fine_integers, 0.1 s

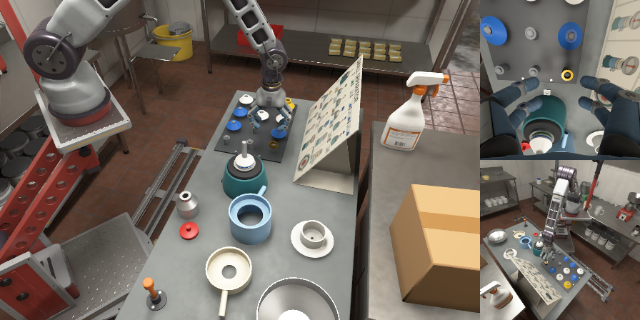R 703 -272 909, 0 0 -100, 70 -71 0, 59, tips 19 -37 138, 18 38 138, -18 37 138, -18 -37 137. Base. Camera 153 -955 1625, 37 60 -71, 83 -55 -3
70260,-27173,90896,29019,11964,-49,5940,1857,-3746,13793,1842,3794,13824,-1842,3740,13802,-1842,-3743,13744,0,0,0

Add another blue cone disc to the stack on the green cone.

74387,-25038,87796,28998,11963,44,5937,1880,-3752,13792,1842,3804,13838,-1842,3774,13760,-1842,-3736,13750,-11,-5,-3
